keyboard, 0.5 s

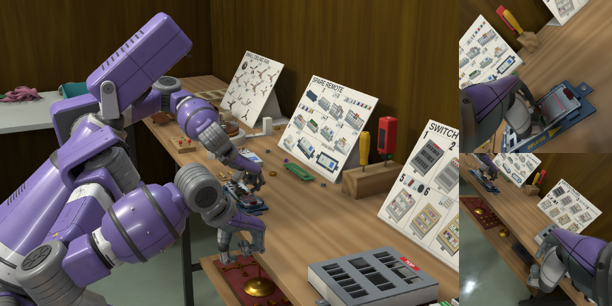R 6 568 953, -1 100 0, 78 0 62, 7, tips 18 31 106, 18 63 108, 6 43 74, -10 40 66. L 36 677 1528, -5 99 10, -94 -1 -35, 7, tips 17 -31 106, 18 -61 107, 6 -45 62, -10 -43 55. Base. Camera 696, -1 34 94, 100 3 0

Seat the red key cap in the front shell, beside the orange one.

R> d64 r1 w65 k3 e10 l2 L> a5 r38 w5 thumb 0 -2 0 middle 0 1 6 ring 0 1 5
